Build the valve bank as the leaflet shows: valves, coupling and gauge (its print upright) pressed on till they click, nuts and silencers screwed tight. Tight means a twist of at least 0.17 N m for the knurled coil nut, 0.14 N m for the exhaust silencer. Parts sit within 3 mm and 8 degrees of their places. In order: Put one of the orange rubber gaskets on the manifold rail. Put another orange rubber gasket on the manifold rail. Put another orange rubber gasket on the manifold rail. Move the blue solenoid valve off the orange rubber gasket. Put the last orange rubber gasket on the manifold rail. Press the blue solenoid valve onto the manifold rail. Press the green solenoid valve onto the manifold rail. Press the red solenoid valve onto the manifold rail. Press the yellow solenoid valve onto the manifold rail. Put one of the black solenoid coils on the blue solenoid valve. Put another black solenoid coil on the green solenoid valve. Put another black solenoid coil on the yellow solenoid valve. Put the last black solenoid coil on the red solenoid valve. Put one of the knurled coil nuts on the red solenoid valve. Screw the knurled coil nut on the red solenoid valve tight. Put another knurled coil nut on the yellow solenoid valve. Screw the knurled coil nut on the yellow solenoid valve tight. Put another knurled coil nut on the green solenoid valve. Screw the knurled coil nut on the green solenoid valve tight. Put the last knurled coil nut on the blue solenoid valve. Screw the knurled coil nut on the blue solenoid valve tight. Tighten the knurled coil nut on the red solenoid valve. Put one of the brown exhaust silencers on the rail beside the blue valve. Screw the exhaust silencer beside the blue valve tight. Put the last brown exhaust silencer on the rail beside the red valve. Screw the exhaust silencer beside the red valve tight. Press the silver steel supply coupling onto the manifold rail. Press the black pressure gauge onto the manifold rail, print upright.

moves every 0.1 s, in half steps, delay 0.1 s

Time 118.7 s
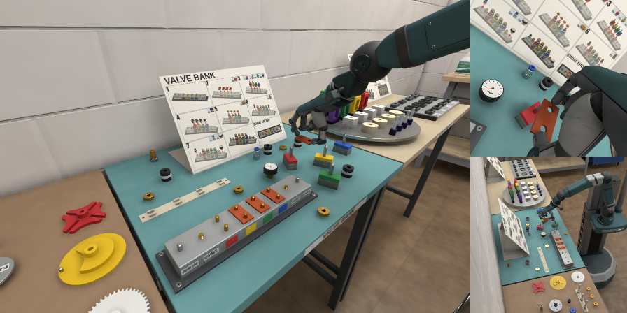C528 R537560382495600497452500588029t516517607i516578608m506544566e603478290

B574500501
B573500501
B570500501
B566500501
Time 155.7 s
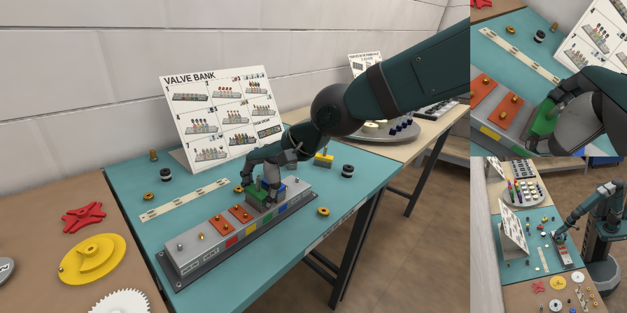C528 R507571343488599492443500582046t515516624i521576625m504577625e589477271

R502490500
hold
hold
R500498500t502529493i500481496m501489497
R500502500t501510499i500493499m500496499
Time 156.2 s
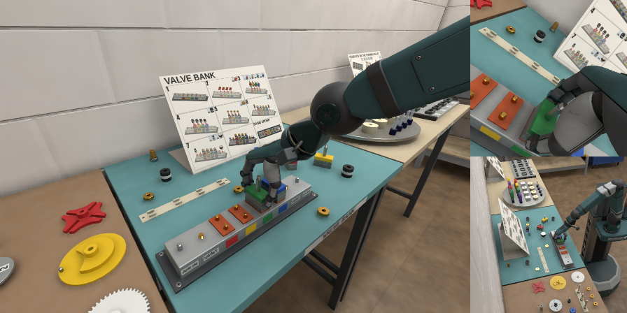C528 R507570343488599492443500582046t515516624i521576626m504577626e589477271

Rt500499500i500501500m500501500
Rt500497500i500503500m500503500
Rt500496500i500505500m500505500
R500494500t500491500i500510500m500510500
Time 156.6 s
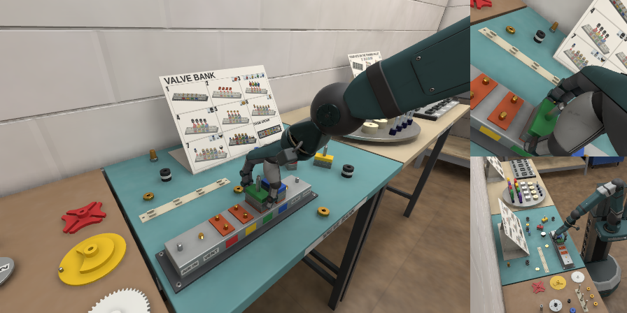C528 R507571343488599492443500582053t516512625i521580626m504581626e589477271

R500474500t500494500i500506500m500506500
R503452504t500497500m500502500
R508432519500506500500t500501500
R516424539498510500500i500499500
